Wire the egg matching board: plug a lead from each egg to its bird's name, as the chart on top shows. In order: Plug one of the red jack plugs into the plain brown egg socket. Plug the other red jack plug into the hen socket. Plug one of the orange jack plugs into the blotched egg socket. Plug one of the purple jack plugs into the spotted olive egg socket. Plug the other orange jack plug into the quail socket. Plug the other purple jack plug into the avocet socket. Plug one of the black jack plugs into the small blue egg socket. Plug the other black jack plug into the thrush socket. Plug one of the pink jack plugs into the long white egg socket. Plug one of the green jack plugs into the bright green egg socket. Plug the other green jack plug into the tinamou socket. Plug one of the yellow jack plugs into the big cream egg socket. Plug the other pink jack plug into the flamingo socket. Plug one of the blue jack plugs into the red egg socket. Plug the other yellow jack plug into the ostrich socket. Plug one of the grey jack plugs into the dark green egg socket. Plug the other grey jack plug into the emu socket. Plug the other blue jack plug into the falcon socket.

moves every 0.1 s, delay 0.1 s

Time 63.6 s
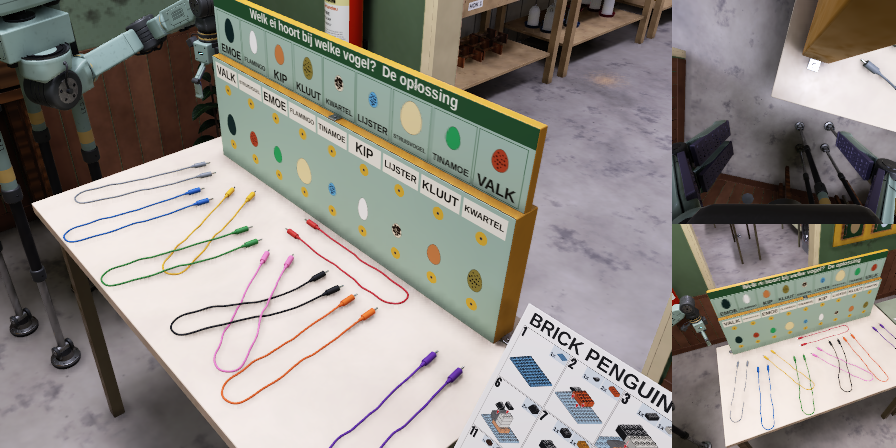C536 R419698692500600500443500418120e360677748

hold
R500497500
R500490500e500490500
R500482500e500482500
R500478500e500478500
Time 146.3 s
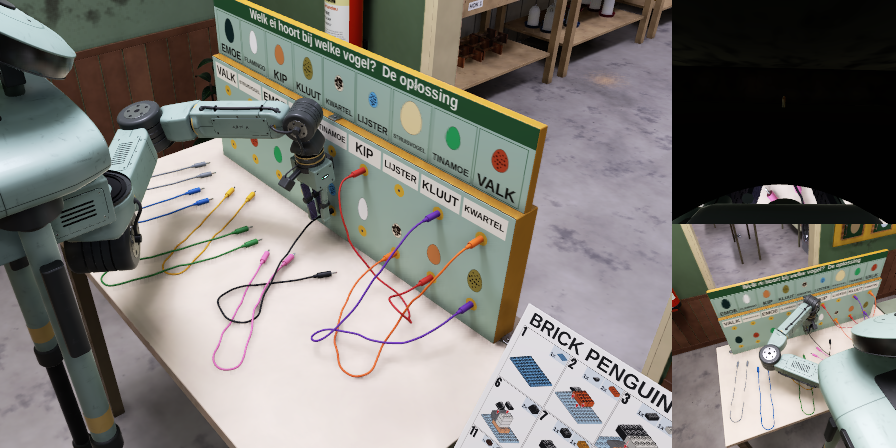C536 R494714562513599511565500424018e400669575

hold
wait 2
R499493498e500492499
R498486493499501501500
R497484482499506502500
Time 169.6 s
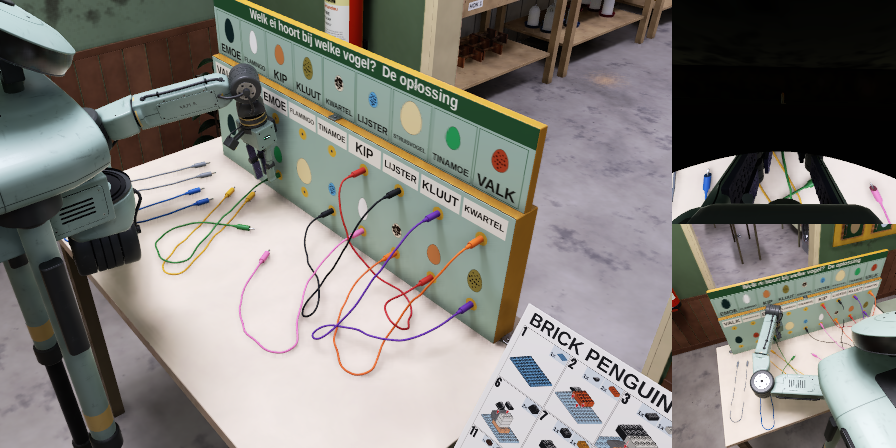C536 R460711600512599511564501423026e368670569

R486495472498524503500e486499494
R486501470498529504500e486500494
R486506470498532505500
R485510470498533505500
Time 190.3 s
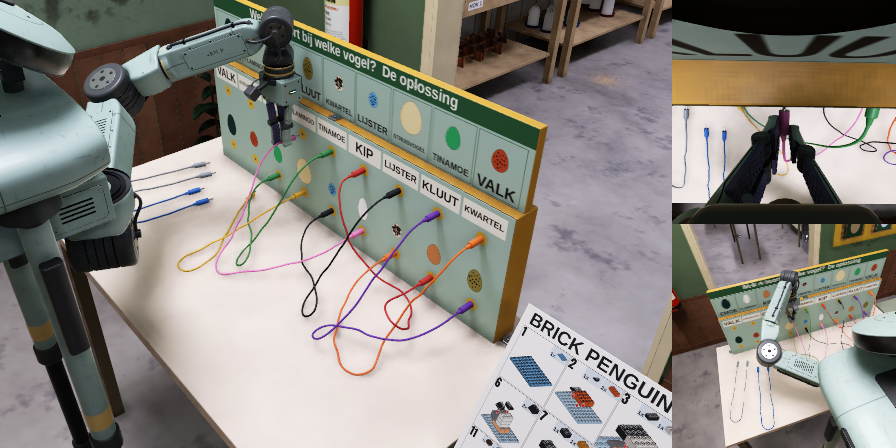C536 R474676579501600500565500424011e389646570

hold
R503501502
R505501504
R506500505
R505500505
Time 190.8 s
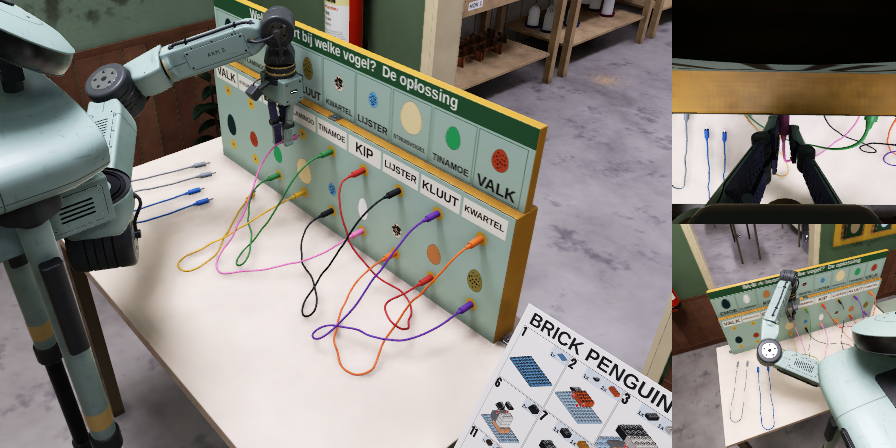C536 R475676580501600500565500424011e390646570

R504500504
R505500504
R506500504501500499500
R506500505
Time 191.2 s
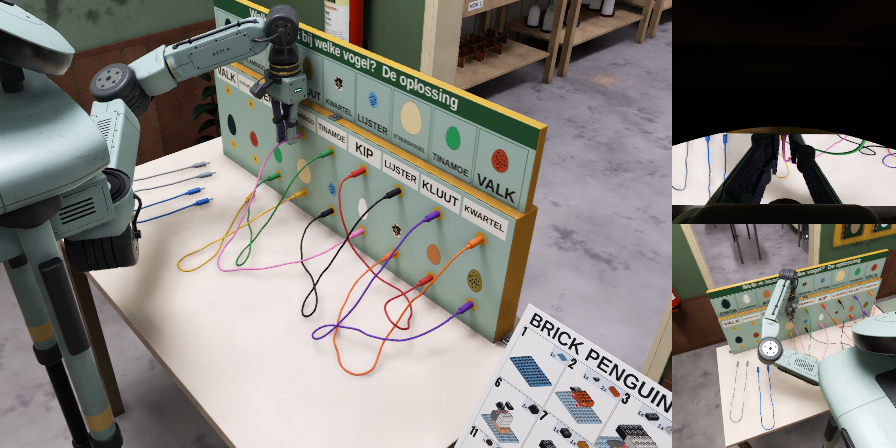C536 R477676581501600500565500424011e393646570

R506500505502500498500
R507500506
R506500505
R507500505
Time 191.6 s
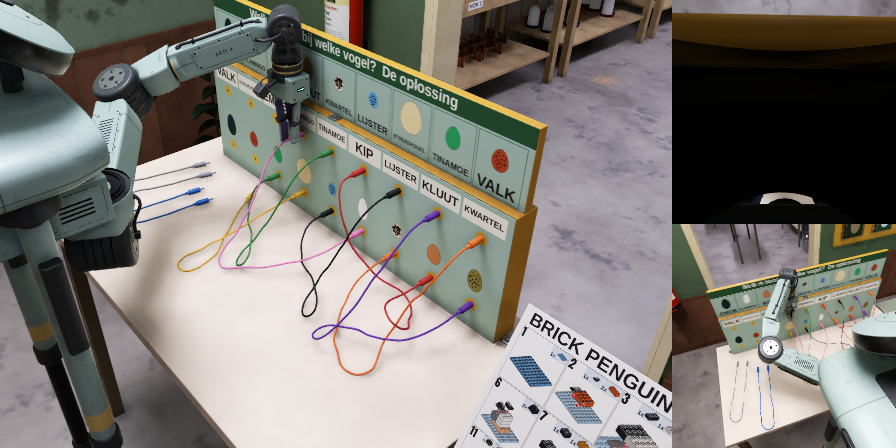C536 R478676583501600501564500424011e394646570

hold
R506500505502499497500
hold
hold
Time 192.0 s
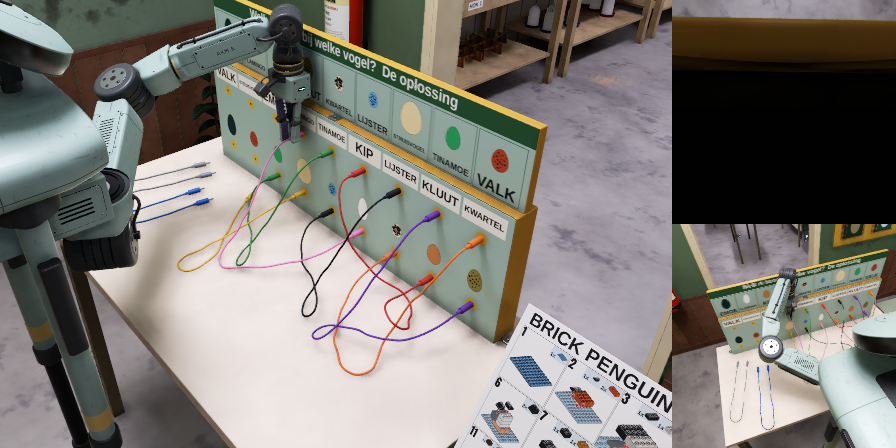C536 R478676583501600501565500424011e394646570

R503500502501500499500
R500500500500500500500
R499500499
R499500499500500500514
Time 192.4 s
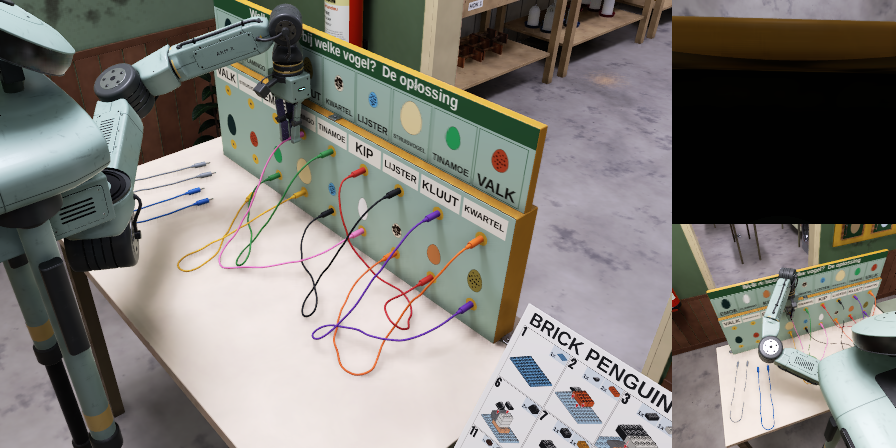C536 R479676583501600501565500424011e394646570

hold
hold
hold
hold
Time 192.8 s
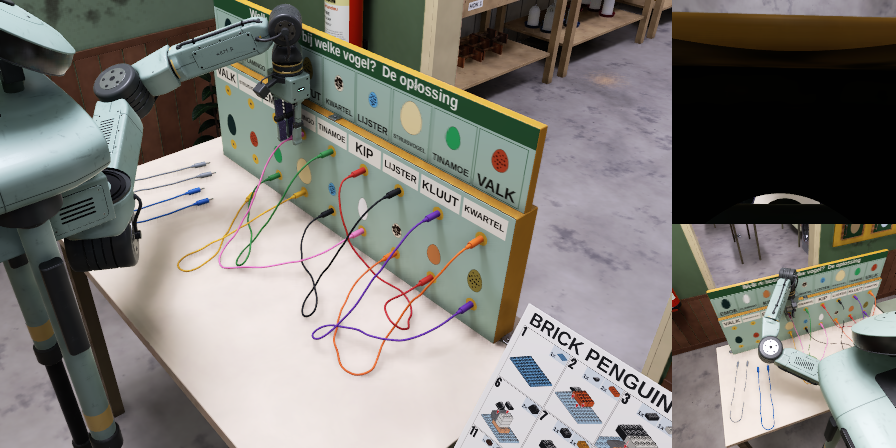C536 R478676582501600501565500424025e394646570

hold
R497493501e498494497
R492487502e494491496
R479488505500501499500e481495496
R466497508501502499500e467501496
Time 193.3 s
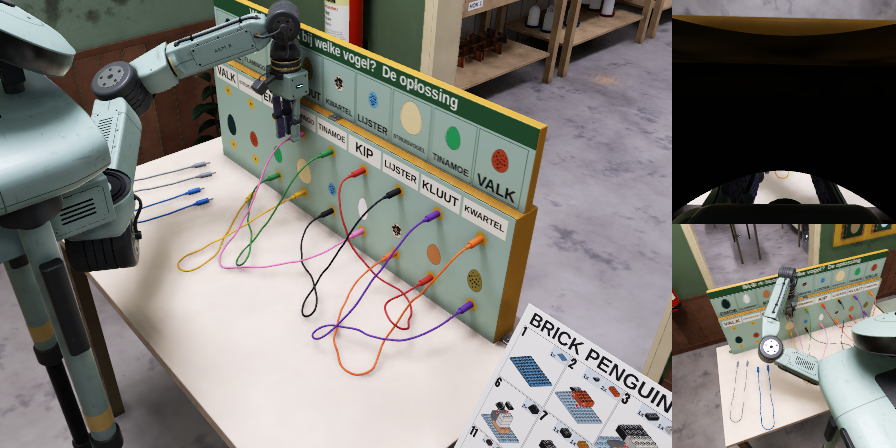C536 R477673583501600501565500424026e393644569

R456512510501503499500e453501491
R454523509501504499500e448507489
R454532508501504499500e449518490
R457537507501504498500e451518487
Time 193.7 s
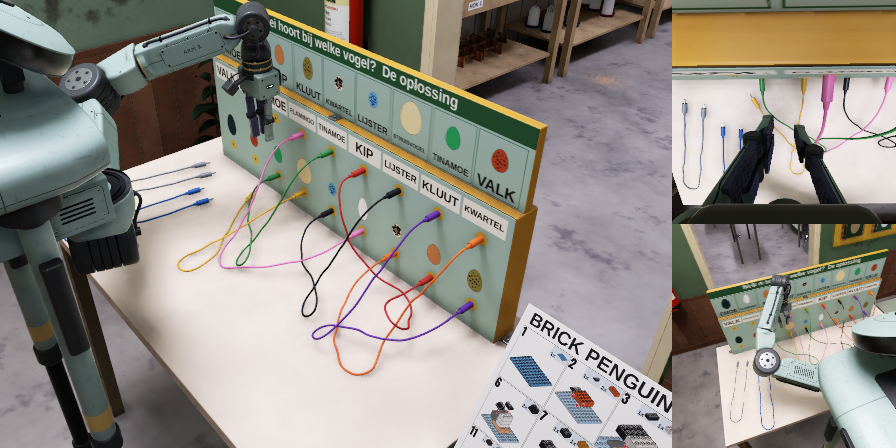C536 R463675586503600502562500422026e375645566

R458541507501504498500e451514482
R459541507501504498500e456518482
R459539507501504499500e460525483
R458539509501504499500e461529481
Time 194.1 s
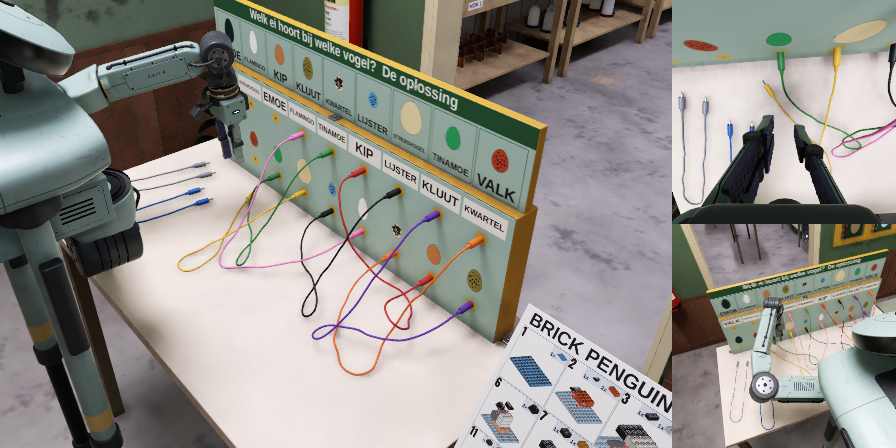C536 R445691589506600504558500418026e355653560

R457539509501504498500e464530479
R458538510501504498500e466529477
R464535509501503499500e473524479
R472532507501502500500
